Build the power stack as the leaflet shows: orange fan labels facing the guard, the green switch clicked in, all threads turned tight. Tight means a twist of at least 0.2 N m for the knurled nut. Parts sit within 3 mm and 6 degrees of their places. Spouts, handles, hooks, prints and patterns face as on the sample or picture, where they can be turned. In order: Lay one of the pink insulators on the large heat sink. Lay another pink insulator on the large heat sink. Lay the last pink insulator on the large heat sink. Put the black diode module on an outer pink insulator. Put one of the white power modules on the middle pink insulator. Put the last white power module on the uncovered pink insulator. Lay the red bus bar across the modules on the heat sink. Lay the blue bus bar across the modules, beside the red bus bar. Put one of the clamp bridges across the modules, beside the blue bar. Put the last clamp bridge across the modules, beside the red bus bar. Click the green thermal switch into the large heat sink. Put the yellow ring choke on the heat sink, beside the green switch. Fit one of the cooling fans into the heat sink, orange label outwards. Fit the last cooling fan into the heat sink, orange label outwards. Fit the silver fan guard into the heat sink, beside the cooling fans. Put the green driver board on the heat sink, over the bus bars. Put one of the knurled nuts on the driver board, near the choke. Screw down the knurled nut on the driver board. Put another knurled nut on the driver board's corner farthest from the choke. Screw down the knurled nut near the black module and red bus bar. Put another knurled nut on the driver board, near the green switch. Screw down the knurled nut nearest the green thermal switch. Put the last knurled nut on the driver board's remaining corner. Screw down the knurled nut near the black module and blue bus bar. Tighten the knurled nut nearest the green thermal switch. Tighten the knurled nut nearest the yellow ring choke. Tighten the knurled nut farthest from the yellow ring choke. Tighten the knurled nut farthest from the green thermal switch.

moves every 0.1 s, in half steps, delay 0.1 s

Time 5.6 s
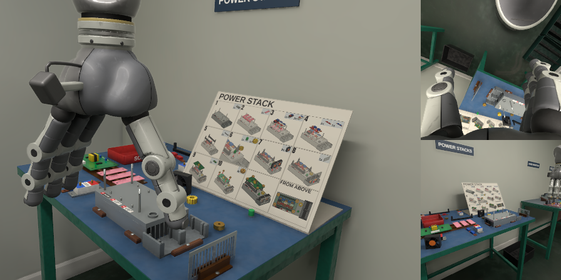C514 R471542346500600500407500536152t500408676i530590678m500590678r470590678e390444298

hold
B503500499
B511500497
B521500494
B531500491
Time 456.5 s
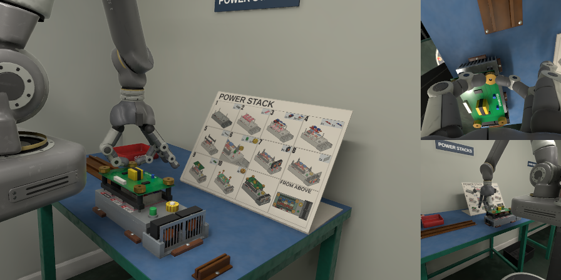C514 R452571465500600500588500548016t500479657i530608670m500519659r470609670e437421409

R500500500498536500500i500499500r500495503
R500500500500552500500i500493504r500494503
R500500500500556500500
R498500500500544500500i500492504m500469480r500495502
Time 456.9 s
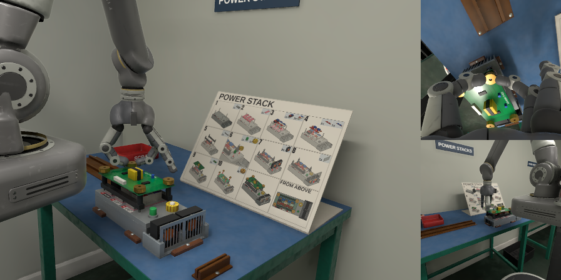C514 R452571465500600500599500515017t500479657i530603673m500519659r470602673e436421410

R498500500500522500500t500519489r500495502
Ri500496502r500494503
Rt500518489i500496502m500469480r500495502
R500502500500500500500
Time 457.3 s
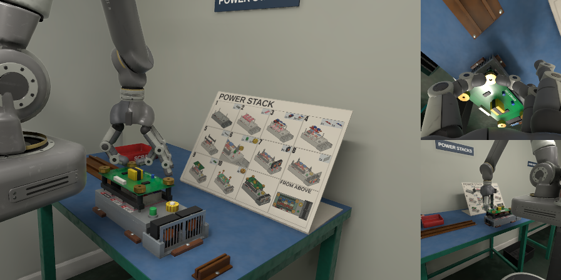C514 R452571465500600500600500506017t500479657i530596676m500519659r470595676e436421410

hold
Rm500470481
Rt500509495m500483492
Rt500499500i500501500m500499500
Rt500498500m500501500
Rt500497500m500502500
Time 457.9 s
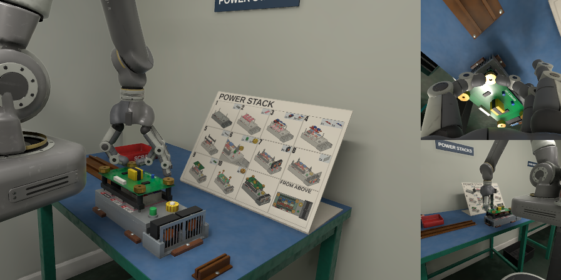C514 R452571465500600500600500506019t500477657i530596676m500520660r470594676e436421410

Rt500497500m500503500
Rt500496500i500508496m500504500r500509496
Ri500515492m500504500r500516491
Rt500498501i500515491r500517491
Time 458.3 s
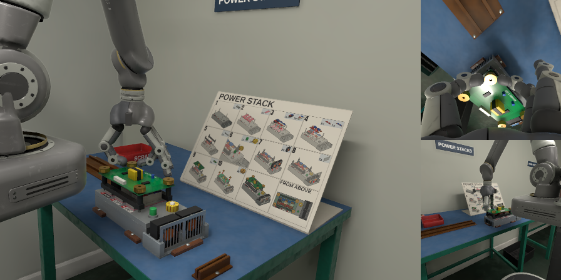C514 R452571465500600500600500506027t500474657i530604673m500524660r470602673e436421410

Ri500512492m500501500r500516490
Ri500509493r500513490
Ri500510492r500511491
Ri500510492
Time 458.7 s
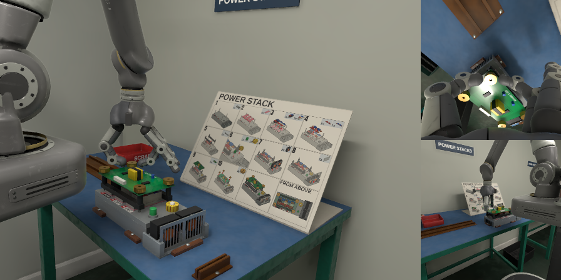C514 R452571465500600500600500506029t500473658i530617663m500525660r470620661e436421411

Rr500505496
hold
hold
R500494500i500501499
R500488498
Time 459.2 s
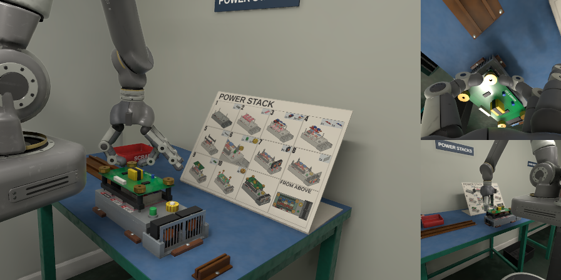C514 R452571465500600500600500506029t500473658i530624658m500525660r470624657e435421410

R500478498
R500470500
R500476500
R500486502
